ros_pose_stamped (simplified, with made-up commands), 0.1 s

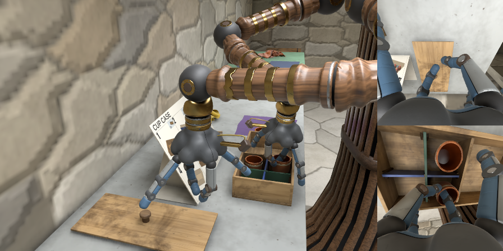R 291 208 81, 7 -22 -97, -76 -65 9, 0, tips 0 -7 178, 115 0 177, 0 9 179, -115 0 177. L 515 553 168, 0 0 -100, -59 81 0, 13, tips 0 16 179, 146 0 158, 0 -16 179, -145 0 158. Base. Camera 420 1217 624, 16 -91 -38, -99 -16 -3
right_pose: {position: {x: 0.2909, y: 0.2081, z: 0.0809}, orientation: {x: 0.904, y: -0.411, z: 0.076, w: 0.086}}
right_gripper: {position: 0.0000}
right_thumb: {thumb_x: 0.0000, thumb_y: -0.0073, thumb_z: 0.1784}
right_index: {index_x: 0.1150, index_y: 0.0001, index_z: 0.1769}
right_middle: {middle_x: -0.0004, middle_y: 0.0092, middle_z: 0.1791}
right_ring: {ring_x: -0.1152, ring_y: -0.0001, ring_z: 0.1770}
left_pose: {position: {x: 0.5150, y: 0.5532, z: 0.1681}, orientation: {x: 0.312, y: -0.950, z: 0.001, w: 0.000}}
left_gripper: {position: 0.0126}
left_thumb: {thumb_x: 0.0000, thumb_y: 0.0163, thumb_z: 0.1786}
left_index: {index_x: 0.1455, index_y: 0.0000, index_z: 0.1579}
left_middle: {middle_x: -0.0001, middle_y: -0.0159, middle_z: 0.1791}
left_ring: {ring_x: -0.1455, ring_y: 0.0000, ring_z: 0.1579}
base: {forward: 0.0000, left: 0.0000, turn_left: 0.000}

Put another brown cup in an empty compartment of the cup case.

right_pose: {position: {x: 0.2907, y: 0.2085, z: 0.0684}, orientation: {x: 0.904, y: -0.411, z: 0.075, w: 0.087}}
right_gripper: {position: 0.0005}
right_thumb: {thumb_x: 0.0000, thumb_y: 0.0148, thumb_z: 0.1636}
right_index: {index_x: 0.1150, index_y: 0.0001, index_z: 0.1768}
right_middle: {middle_x: -0.0003, middle_y: -0.0238, middle_z: 0.1549}
right_ring: {ring_x: -0.1160, ring_y: -0.0001, ring_z: 0.1768}
left_pose: {position: {x: 0.5152, y: 0.5533, z: 0.1681}, orientation: {x: 0.312, y: -0.950, z: 0.001, w: 0.000}}
left_gripper: {position: 0.0124}
left_thumb: {thumb_x: 0.0000, thumb_y: 0.0158, thumb_z: 0.1780}
left_index: {index_x: 0.1458, index_y: 0.0000, index_z: 0.1584}
left_middle: {middle_x: -0.0001, middle_y: -0.0166, middle_z: 0.1782}
left_ring: {ring_x: -0.1458, ring_y: 0.0000, ring_z: 0.1584}
